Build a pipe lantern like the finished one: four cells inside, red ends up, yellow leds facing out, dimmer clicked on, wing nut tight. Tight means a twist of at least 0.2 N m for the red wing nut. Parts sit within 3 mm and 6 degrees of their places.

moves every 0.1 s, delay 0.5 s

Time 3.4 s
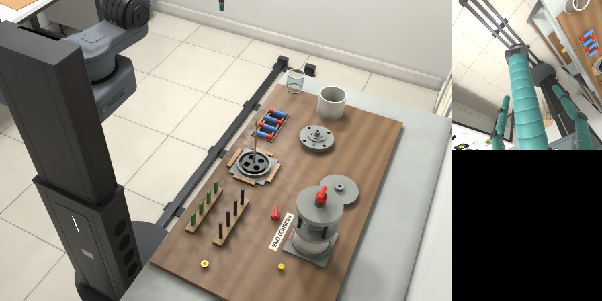C546 R499693617500600500588500452128e463603574

hold
B500500497
B500500490
B500500479
B501500468
B501500459
B501500451
B500500443
B501500436
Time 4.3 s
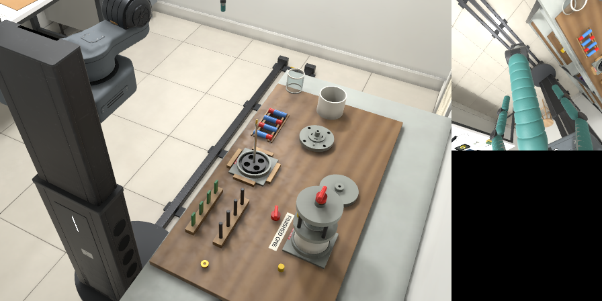C546 R501693615500600500587500450128e464603573

B501500430
B501501426
B501501423
B501500422
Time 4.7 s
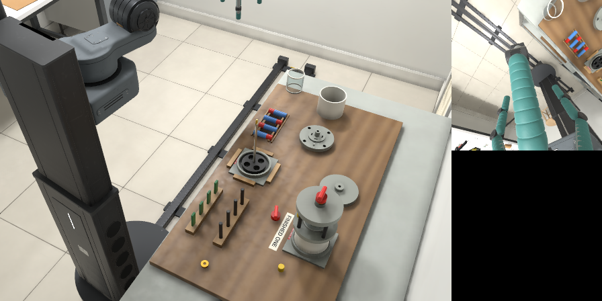C546 R517694601500600500579500439128e473603565

B501500422
B501500424
B501501427
B501501431
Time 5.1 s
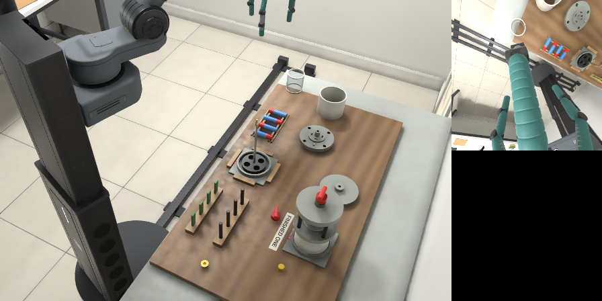C546 R538694574500600500564500423128e487603549

B501500436
B500500442
B500500450
B501501459
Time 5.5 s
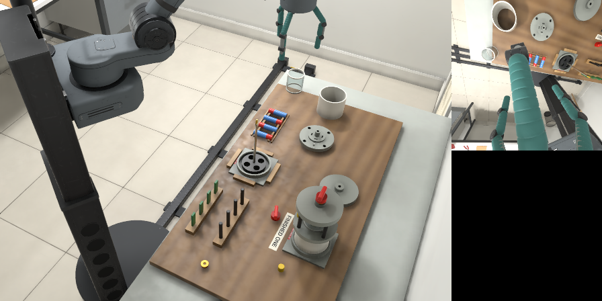C546 R553694540500600500544500410128e497603528

B500501468
B500500478
B500500489
hold
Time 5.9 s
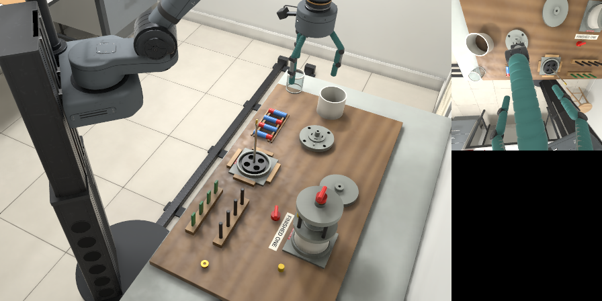C546 R559694510500600500526500403128e502603508

hold
hold
hold
hold
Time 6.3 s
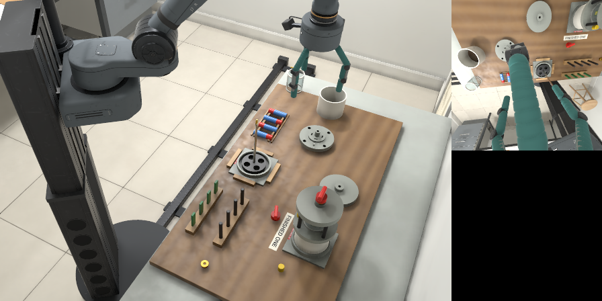C546 R560693497500600500517500401128e503603498

hold
hold
B500500499
B500499490
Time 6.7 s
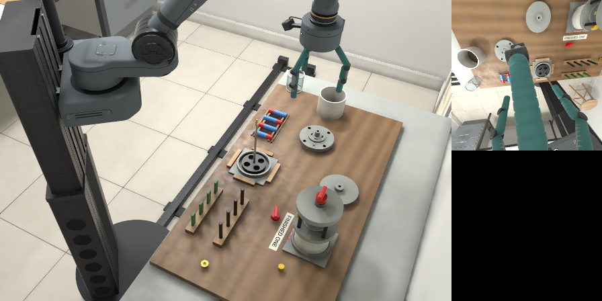C546 R559693497500600500517500401128e503603498

B500499475
B499499458
B499499445
B499499438
B499499437
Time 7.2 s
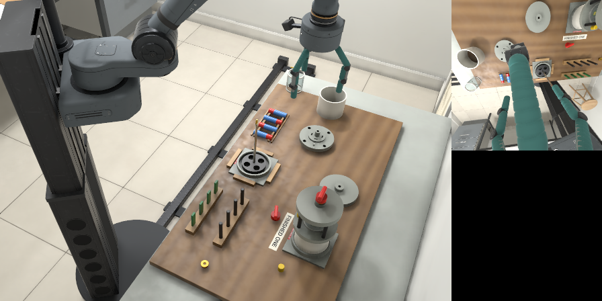C546 R559693497500600500517500401128e503603498

B500499441
B500499450
B499499464
B500499482
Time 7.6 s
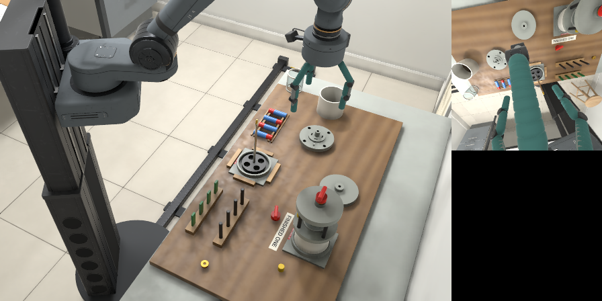C546 R558693478500600500505500400128e502603486

hold
hold
hold
hold
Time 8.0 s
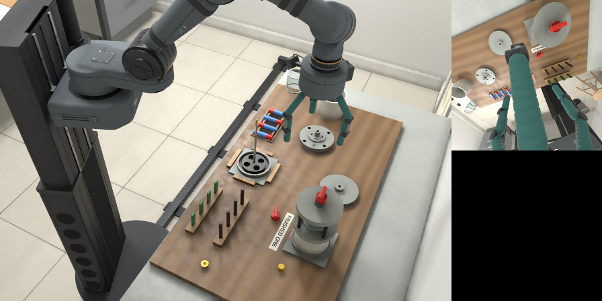C546 R553694450500600500487500401128e499603468

hold
hold
hold
hold
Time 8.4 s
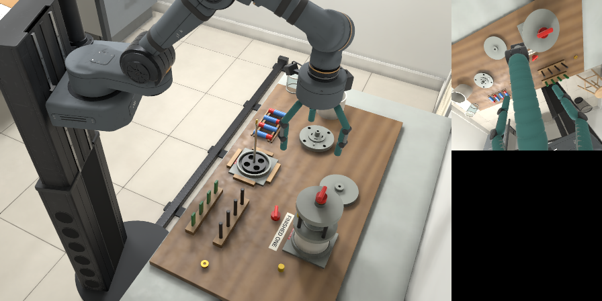C546 R551694445500600500484500401128e498603464

B500500505
B500501518
B500501535
B501501550
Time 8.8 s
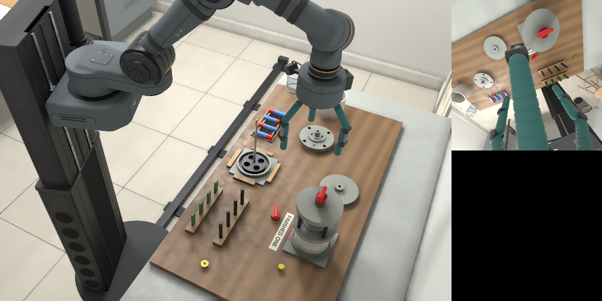C546 R551693445500600500484500401128e498603465

B501502560
B500502564
B501501564
B501501558
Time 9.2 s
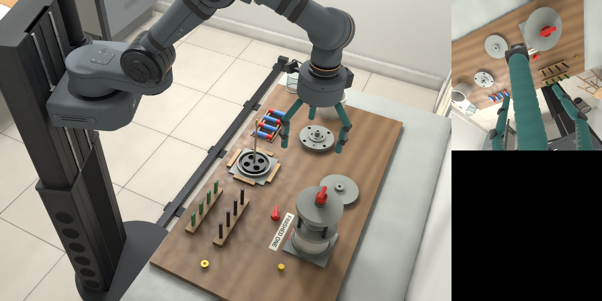C546 R552694448500600500486500401128e498603467

B500502548
B501501533
B501500516
hold
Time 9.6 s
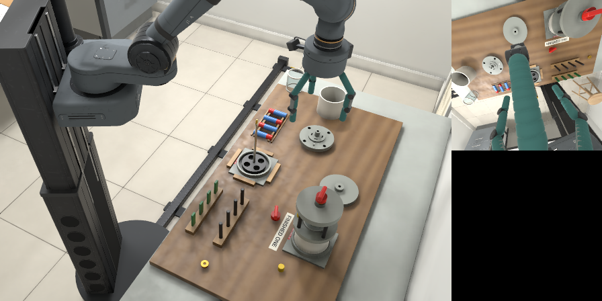C546 R558694476500600500504500400128e502603485

hold
hold
hold
hold
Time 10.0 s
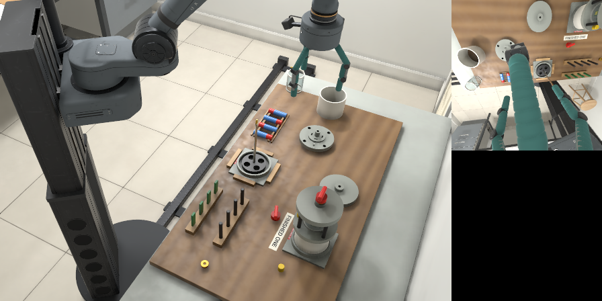C546 R560693500500600500519499402128e503603500

hold
hold
B501501498
B504505488
